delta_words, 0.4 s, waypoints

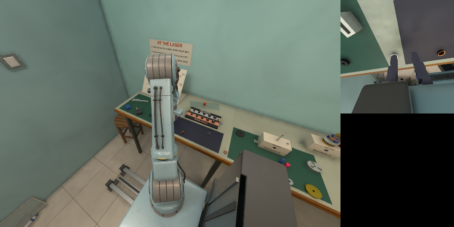R 11 588 597, 0 100 0, 87 0 -49, 28. Base. Camera 648, 0 68 73, 100 0 0

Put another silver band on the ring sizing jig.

R left 38 down 20 near 12 tipaway 0 B500500500
